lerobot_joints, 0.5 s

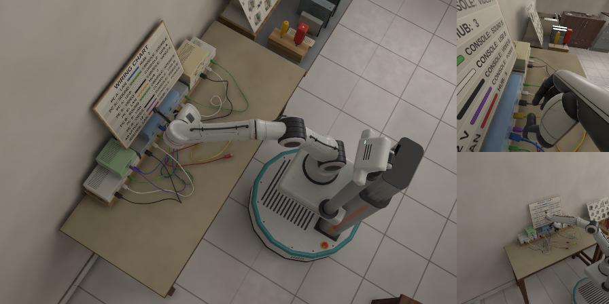R joints -34 32 63 -74 113 109, 692 232 154, 45 4 -89, -20 -97 -14, 9, tips 24 44 155, 25 88 156, 9 61 105, -14 57 94, -30 55 85. Torso joints 375. Base. Camera 186 834 1973, 13 -31 -94, -85 -52 6
{"j1.pos": -34.2, "j2.pos": 32.1, "j3.pos": 62.6, "j4.pos": -73.5, "j5.pos": 113.4, "j6.pos": 109.3, "grip.pos": 7, "thumb_x.pos": 24.3, "thumb_y.pos": 44.4, "thumb_z.pos": 154.8, "index_x.pos": 25.4, "index_y.pos": 88.5, "index_z.pos": 156.1, "middle_x.pos": 8.7, "middle_y.pos": 61.4, "middle_z.pos": 104.9, "ring_x.pos": -13.8, "ring_y.pos": 57.2, "ring_z.pos": 93.9, "little_x.pos": -30.4, "little_y.pos": 55.3, "little_z.pos": 84.8, "t1.pos": 374.6, "forward.pos": 0.0, "left.pos": 0.0, "turn_left.pos": 0.0}

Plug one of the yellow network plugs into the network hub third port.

{"j1.pos": -40.6, "j2.pos": 33.4, "j3.pos": 59.8, "j4.pos": -83.6, "j5.pos": 119.7, "j6.pos": 100.9, "grip.pos": 7, "thumb_x.pos": 24.4, "thumb_y.pos": 44.2, "thumb_z.pos": 154.3, "index_x.pos": 25.4, "index_y.pos": 88.2, "index_z.pos": 155.9, "middle_x.pos": 8.6, "middle_y.pos": 61.5, "middle_z.pos": 105.2, "ring_x.pos": -13.8, "ring_y.pos": 57.2, "ring_z.pos": 93.3, "little_x.pos": -30.1, "little_y.pos": 55.7, "little_z.pos": 84.6, "t1.pos": 374.7, "forward.pos": 0.0, "left.pos": 0.0, "turn_left.pos": 0.0}
